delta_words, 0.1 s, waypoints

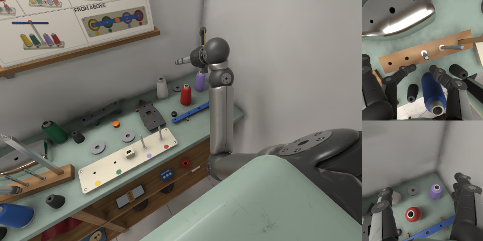R 60 380 638, -18 58 79, 97 -1 23, 126, tips 0 -75 145, 23 74 147, 0 74 147, -23 74 147. L -516 511 139, -1 97 26, 100 0 3, 27, tips 0 24 145, 23 -102 129, 0 -21 146, -23 -103 129. Base. Camera 589, 0 78 63, 100 0 0

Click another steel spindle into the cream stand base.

R right 0 cw 1t500500500i500500500m500500500r500500500 L down 5 away 6 close 4t500496500i500501501m500503500r500500501 B500500500
